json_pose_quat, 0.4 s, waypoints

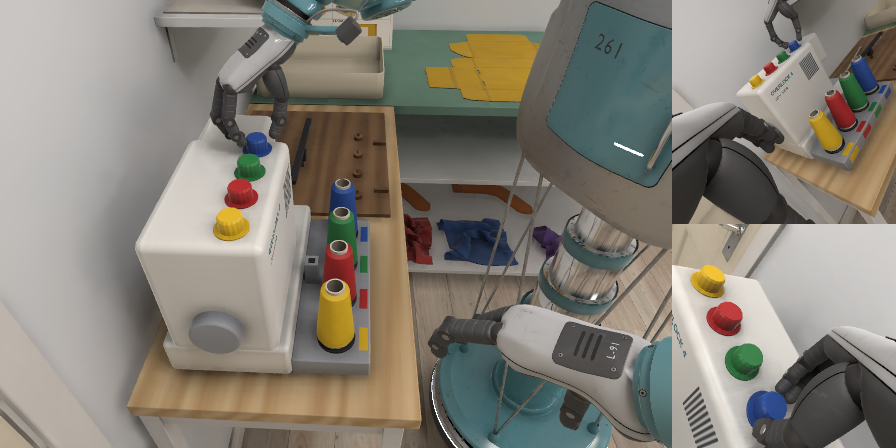R 585 -190 292, 1 -1 -100, 100 3 1, 31, tips 18 23 124, 16 69 125, 3 68 125. L 497 237 254, -4 -27 -96, -52 83 -21, 96, tips 15 12 123, 21 -106 124, 4 -106 125. Base. Camera 722 368 624, -31 -68 -66, -91 42 0
{"right": {"position": [0.585, -0.190, 0.292], "rotation": [0.004, 0.695, 0.719, 0.000], "gripper": 0.031, "thumb": [0.018, 0.023, 0.124], "index": [0.016, 0.069, 0.125], "middle": [0.003, 0.068, 0.125]}, "left": {"position": [0.497, 0.237, 0.254], "rotation": [0.054, 0.267, -0.954, 0.124], "gripper": 0.096, "thumb": [0.015, 0.012, 0.123], "index": [0.021, -0.106, 0.124], "middle": [0.004, -0.106, 0.125]}, "base": [0.000, 0.000, 0.000]}

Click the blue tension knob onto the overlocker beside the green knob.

{"right": {"position": [0.518, -0.224, 0.306], "rotation": [0.002, 0.698, 0.716, -0.001], "gripper": 0.038, "thumb": [0.016, 0.021, 0.124], "index": [0.021, 0.074, 0.126], "middle": [0.003, 0.072, 0.125]}}
